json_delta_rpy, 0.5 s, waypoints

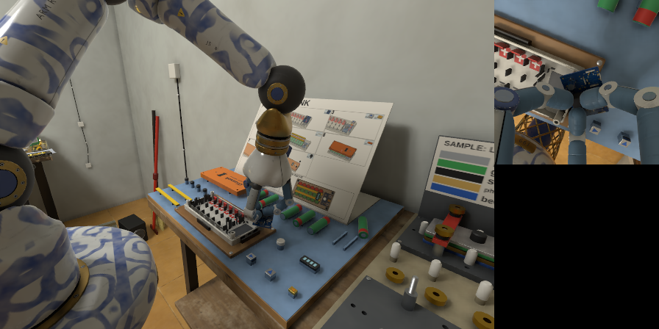R 440 10 922, -3 19 -98, 0 -98 -19, 10, tips 0 -12 133, 11 6 133, -11 7 133. Base. Camera 197 -349 1184, 48 81 -33, 86 -51 -1

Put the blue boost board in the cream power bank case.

{"arm": {"position": {"x": -32.7, "y": 26.4, "z": -12.9}, "rotation": {"roll": -1.0, "pitch": 7.7, "yaw": -33.3}, "grip": 0.00, "thumb": {"thumb_x": 0.0, "thumb_y": 3.6, "thumb_z": -2.1}, "index": {"index_x": -3.3, "index_y": -1.2, "index_z": -2.4}, "middle": {"middle_x": 5.6, "middle_y": -3.7, "middle_z": -4.0}}, "base": {"forward": 0.0, "left": 0.1, "turn_left": 0.0}}
